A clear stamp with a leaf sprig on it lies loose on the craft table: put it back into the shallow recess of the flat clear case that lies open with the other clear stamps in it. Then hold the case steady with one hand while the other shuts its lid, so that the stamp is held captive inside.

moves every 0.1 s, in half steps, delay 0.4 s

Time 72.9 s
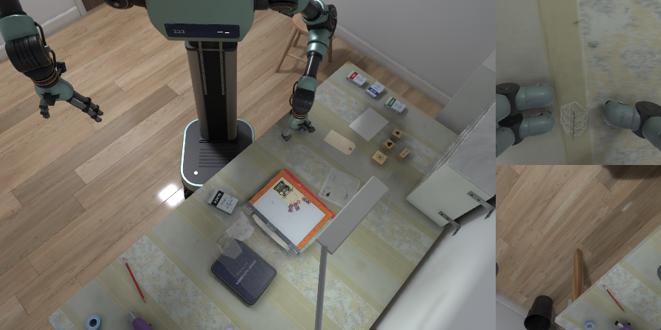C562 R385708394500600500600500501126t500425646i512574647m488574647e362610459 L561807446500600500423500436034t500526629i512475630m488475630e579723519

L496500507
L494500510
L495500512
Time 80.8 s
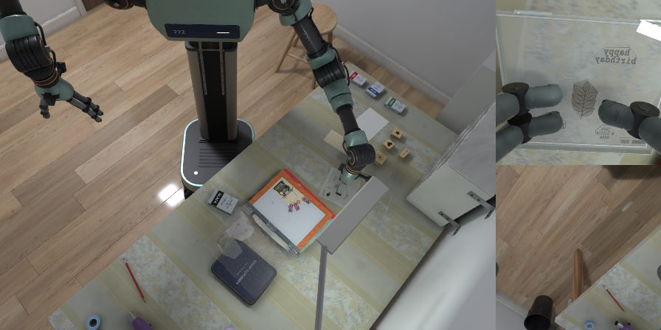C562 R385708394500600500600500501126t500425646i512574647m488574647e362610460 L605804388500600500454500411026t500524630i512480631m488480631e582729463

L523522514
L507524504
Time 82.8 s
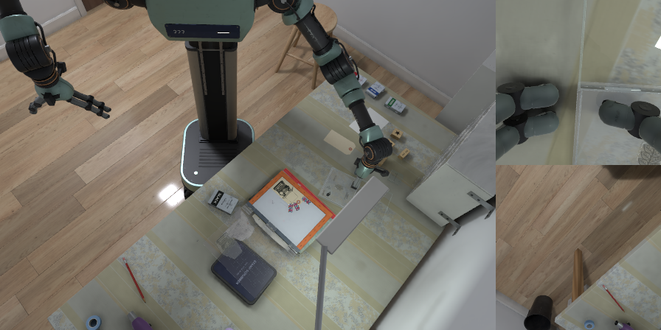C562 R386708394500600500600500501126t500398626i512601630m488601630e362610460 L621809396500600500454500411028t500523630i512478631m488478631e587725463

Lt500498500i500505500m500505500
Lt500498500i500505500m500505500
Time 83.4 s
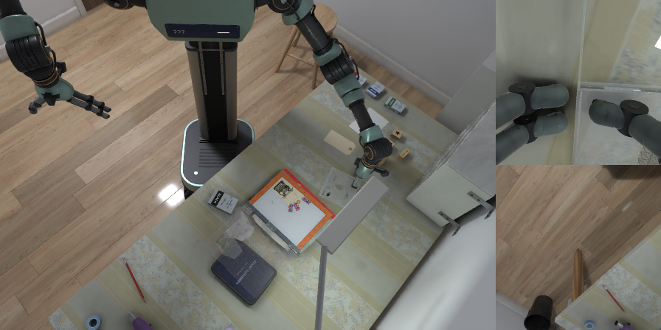C562 R386708394500600500600500501126t500398626i512601630m488601630e362610460 L621809396500600500454500411013t500516630i512486631m488486631e587725463

L499498502t500496500i500505500m500505500
Lt500495500i500504500
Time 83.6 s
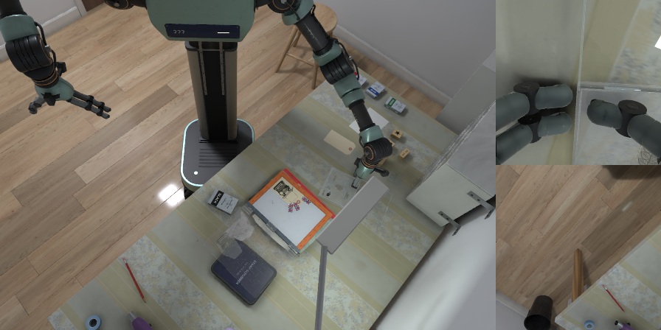C562 R386708394500600500600500501126t500398626i512601630m488601630e362610460 L621809396500600500454500411009t500515630i512488631m488489631e587725463

Lm500500499
Lt500499498i500501499m500502498
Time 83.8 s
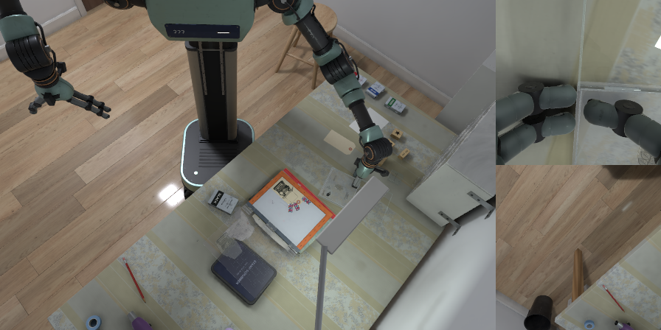C562 R386708394500600500600500501126t500398626i512601630m488601630e362610460 L621809396500600500454500411004t500512630i512491631m488491631e587725463

Lt500498497i500503498m500504498
Lt500496496i500504497m500506497
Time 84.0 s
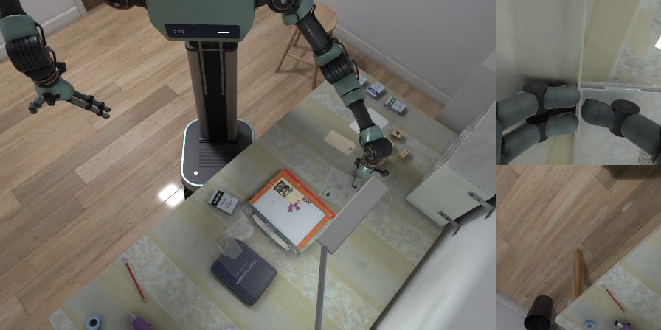C562 R386708394500600500600500501126t500398626i512601630m488601630e362610460 L621809396500600500454500411000t500510630i512494631m488494631e587725464

Lm500505498
Lt500495497i500504498
hold
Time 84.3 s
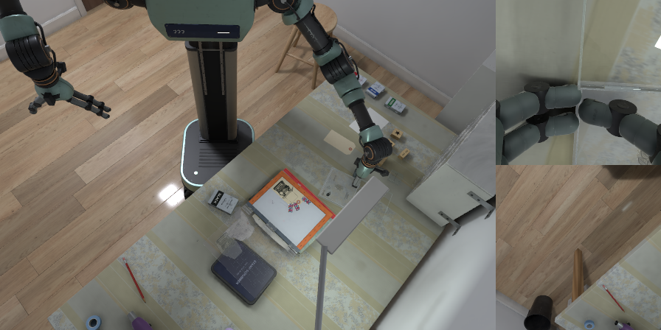C562 R386708394500600500600500501126t500398626i512601630m488601630e362610460 L621809396500600500454500411000t500509630i512494631m488494631e587725464

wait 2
R497488513495508495500t500508508i500494504m500494504 L496498514500502500500
R497482528489514491500t500511509 L493498527500504500500
R508498543492514488500t500505504 L487496537500504500500
R521520552501512487500t500505504i500495503m500495503 L480496541
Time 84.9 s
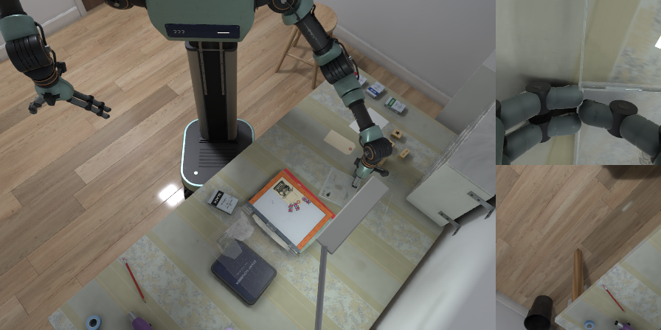C562 R386708394500600500600500501126t500398626i512601630m488601630e362610460 L621809396500600500454500411000t500509629i512495630m488495631e587725464

R531536554508510485500i500496502m500496502 L476498542500502500500
R541548557515508486500i500496502m500496502 L473502545
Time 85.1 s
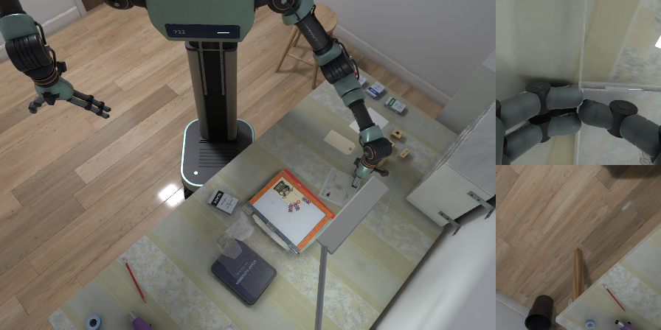C562 R386707395501600499600499499126t500399627i512600630m488600630e359612462 L621809397500600500453500412000t500509629i512495630m488495631e587725465

R544558562521506486500i500499500m500499500 L466500549
R543560567523504485500t500507504i500496502m500496502e467646495 L461498552500498500500
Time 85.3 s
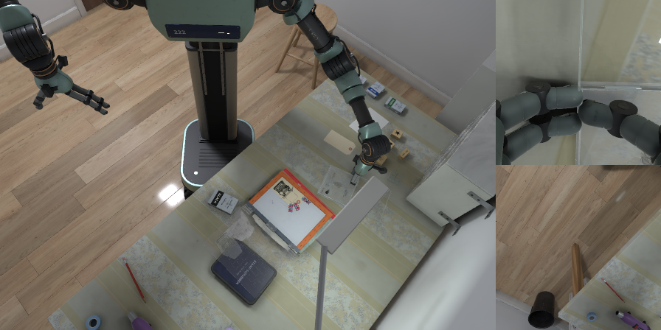C562 R387706399506600495600494494126t500407633i512596633m488596633e349623469 L619809400500600500452500412000t500509629i512495630m488495631e589725469

R543558567525504485500t500501500i500499501m500499501e483630499 L461498552498496501500
R543558565526504482500i500499501m500499501e496558493 L458498551499496502500
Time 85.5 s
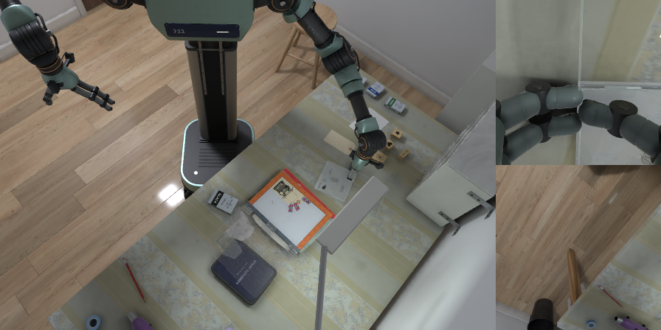C562 R390710405511599497599489490126t500407634i512593634m488593634e342634472 L617809405500600500451500413000t500509629i512495630m488495631e590724475

R538556562528506482500t500497498 L459498547501494502500
R532550549526508482500e500562506 L462500542500494500500
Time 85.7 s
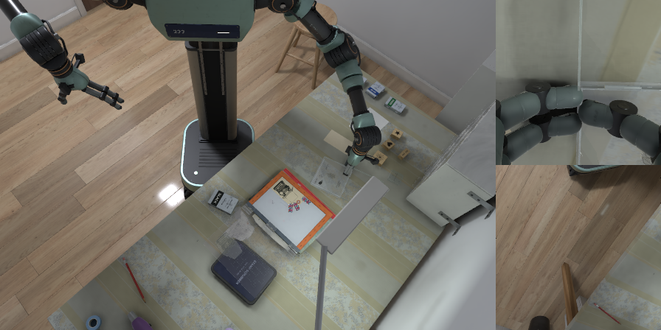C562 R395717411517599504598484487126t500408635i512591635m488591635e338647471 L613809410500600500451500413000t500509629i512495630m488495631e592723482

R524542535522510483500e504600515 L465500537500494500500
R522544525520512484500e518634526 L461498538501492502500
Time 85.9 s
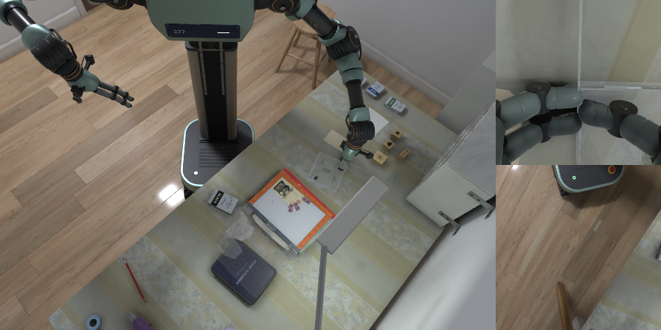C562 R401723418523597512596479483126t500412637i512590636m488590636e335663471 L609809416501600500452500412000t500509629i512495630m488495631e594720488

R521548517520516482500 L457496539501492504500
R520554505520520482500 L452498543501490504500
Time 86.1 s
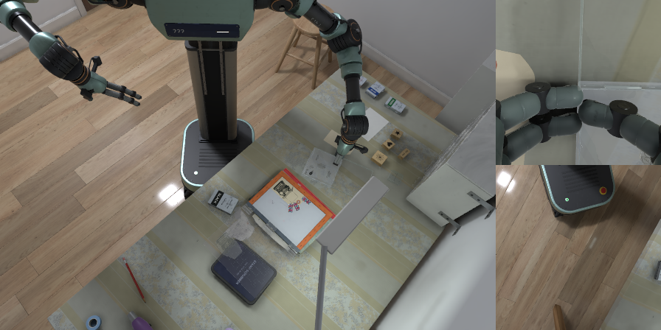C562 R405729425529593522595475479126t500410635i512590636m488590636e335666471 L604809421500600500454500411000t500509629i512495631m488495631e595717493

R517556493518524483500 L450500543500488506500
R516560483519526484500 L449500541500486506500
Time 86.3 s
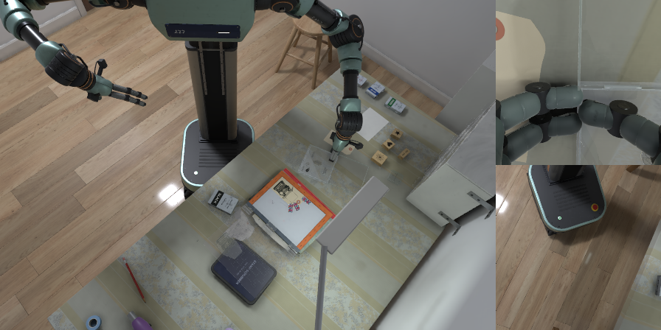C562 R408734429536589529592471473126t500409635i512590636m488590636e335676473 L601809425500600500456500410000t500509629i512495631m488495631e597716496

R514562475517526485500 L448498535500484506500
R514568469515528486500 L443498534502482506500
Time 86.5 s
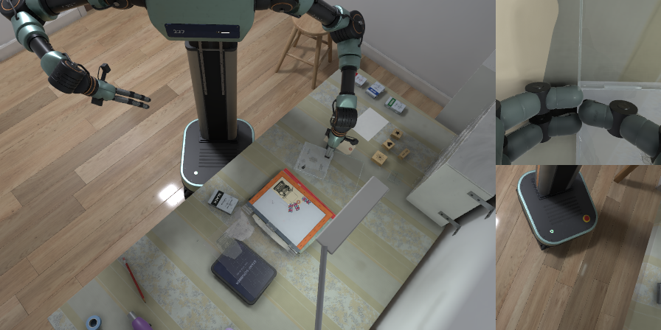C562 R411739430544584533588467465126t500409635i512590636m488590636e338691476 L596809429499600500459500409000t500509629i512495631m488495631e597713499

R513568463515530487500 L445498532502482506500
R517572458515530487500 L442500531502482508500t500496498i500505497
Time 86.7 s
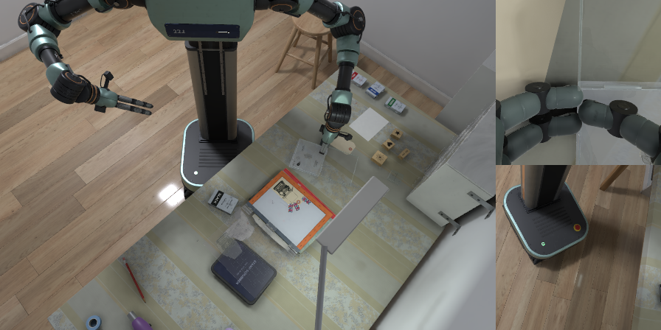C562 R413746430553578534582464455126t500409635i512590636m488590636e344704479 L590809433498600500463499407000t500509629i512495631m488495631e598712503

R525574456516528489500 L441500527502480506500
R535578455518526489500 L438498523502476506500
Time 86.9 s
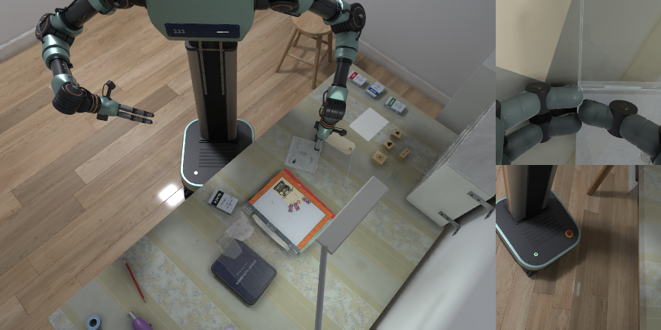C562 R415752427561572534575463445126t500409635i512590636m488590636e351716481 L584809437495600499469498405000t500509629i512495630m488495631e597710505

R543576455520524488500 L437498520502476506500
R552570454520522488500 L438500517504476505500
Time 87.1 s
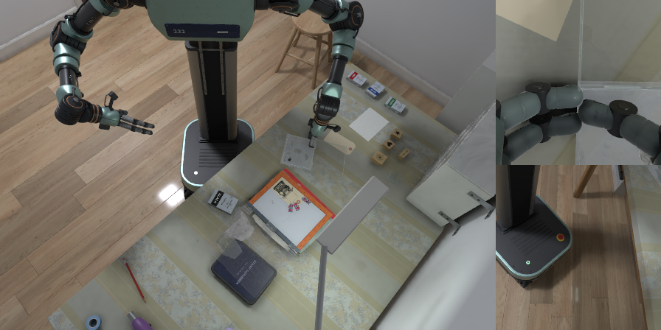C562 R416760423568566531566463435126t500409635i512590636m488590636e358724482 L578809441494600499476498403000t500509629i512495630m488495631e596711508

R564566455520518490500 L437500511504474505500
R572556461518512491500 L441498504504474505500
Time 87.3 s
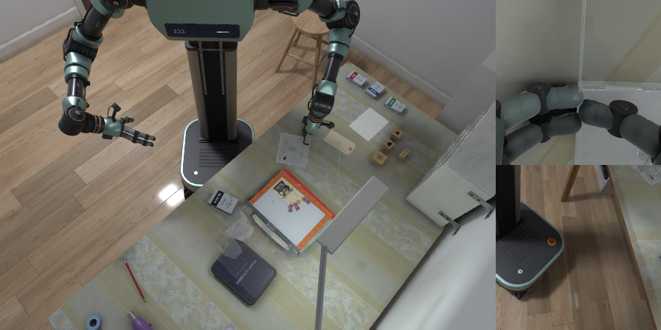C562 R419768418574561527557464426126t500409635i512590636m488590636e366731481 L572809443491600500483498401000t500509629i512495630m488495631e593713512

R584546464516508491500 L442498502504472505500
R588538467517504493500 L442498500504472505500
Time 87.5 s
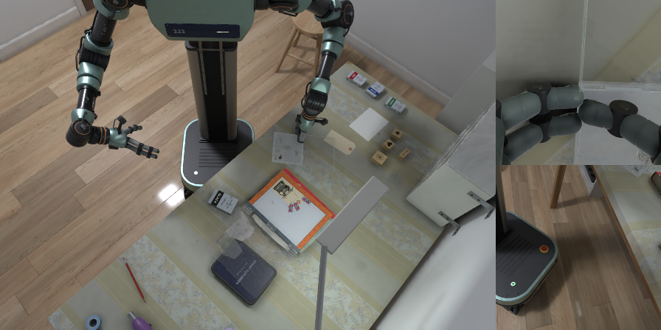C562 R424776413579555525548468419126t500409635i512590636m488590636e376738477 L565809446489599499492498400000t500509629i512495630m488495631e589715515

R594528472517500493500 L443498495504474505500
R597518477515496494500 L445498490504474505500
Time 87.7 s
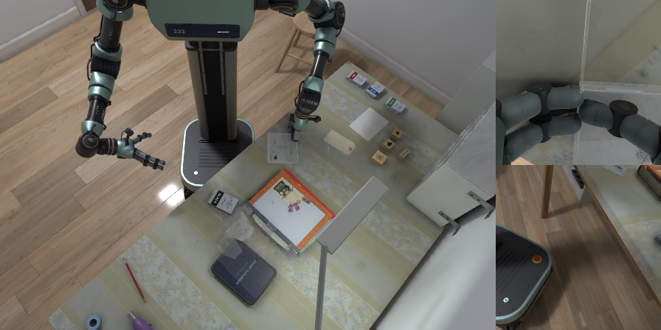C562 R430784408584550524541473413126t500409635i512590636m488590636e386742472 L558809447488599499502500400000t500509630i512496630m488495631e583720518

R598510481513494494500 L451500489505476505500
R598502485513492496500 L457500489505478503500
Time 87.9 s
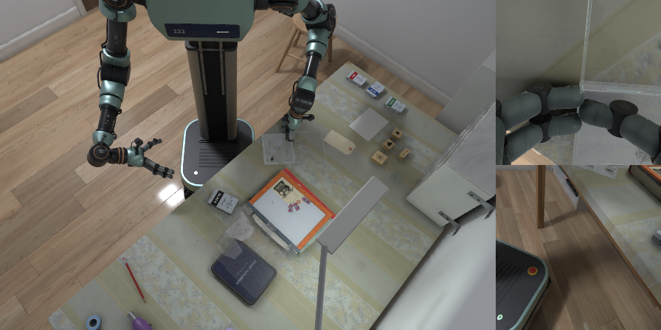C562 R439789404586544524537477410126t500409635i512590636m488590636e395744466 L552809447486599499513501401000t500509630i512496630m488495631e576724520

R589496492512490497500 L466500491502482501500
R580492496508490498500 L471500492502484501500
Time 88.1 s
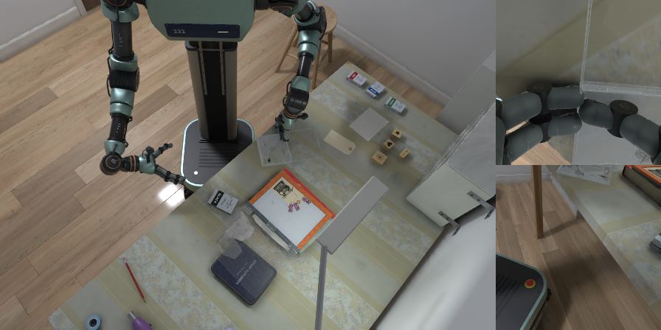C562 R450792400587540527537482409126t500409635i512590636m488590636e403744460 L546809446484599499523503403000t500509630i512496630m488495631e568728522

R564492499506492498500 L477498492502488501500
R546494500504494499500 L482498497501492502500
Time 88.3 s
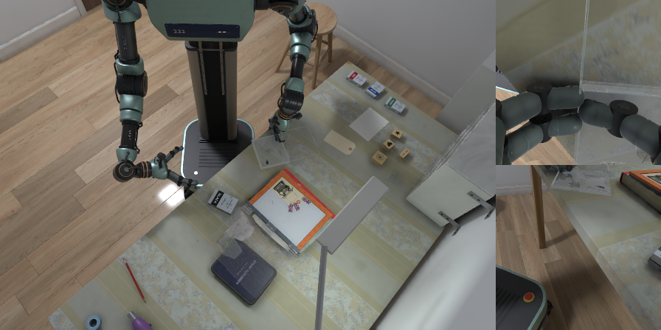C562 R461794398588536532539486409126t500409635i512590636m488590636e411743453 L540809445482598499532505405000t500509630i512496630m488496630e560732522

R521496500502496499500 L492500500
hold
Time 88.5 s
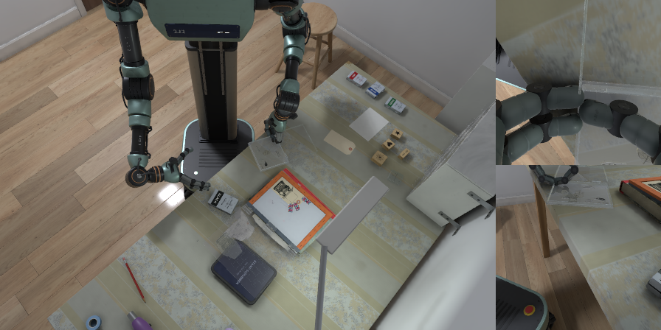C562 R471793397587533537542490410126t500409635i512590636m488590636e418741448 L536809444482598499538506408000t500509630i512496630m488496630e554734521

hold
hold
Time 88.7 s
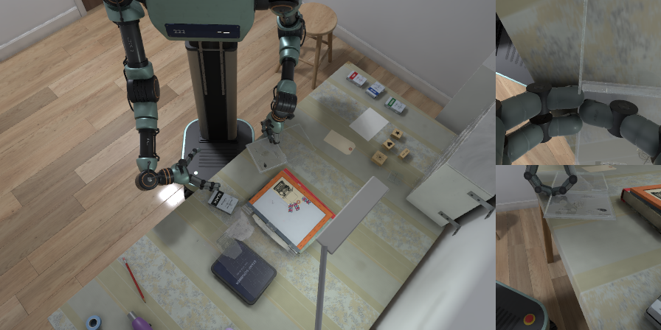C562 R478793397586531540545492411126t500409635i512590636m488590636e422739444 L534809443482598499543508410000t500509630i512496630m488496630e551736521

hold
hold
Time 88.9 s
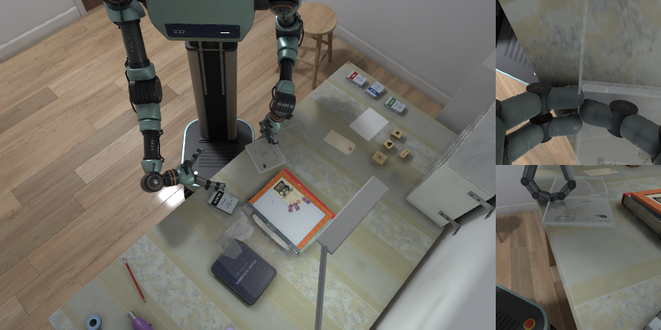C562 R481792397585531542546493412126t500409635i512590636m488590636e424738442 L533809442481598499544508411000t500509630i512496630m488496630e549736521

hold
hold
R499498502 Lt500497498i500502499m500502499
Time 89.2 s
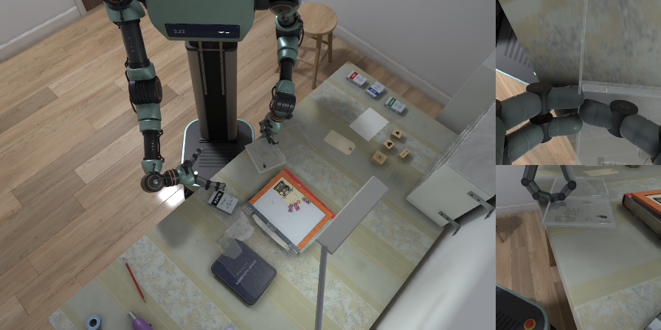C562 R481792397585531542546493412126t500409635i512590636m488590636e424738442 L533809442481598499544508411000t500509630i512496630m488496630e549736521

L499496502t500499500i500501500m500501500
L499482502t500501500i500499500m500499500
L502468501t500503500i500497500m500497500
L523460500499502496500t500504500i500496500m500495500
L546462500500502494500t500508500i500491500m500489500
L570478497500502494500i500490500m500489500
